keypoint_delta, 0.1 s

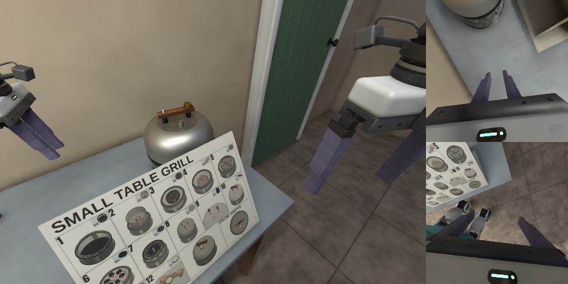R 230 238 192, 0 100 0, 99 0 16, 128. L -433 328 366, 16 99 6, 34 1 -94, 34. Base. Camera 550, 0 63 77, 100 0 0

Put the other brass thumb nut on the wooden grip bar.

R500500500500500500500500500 L444520469516498524487498508 B500500500
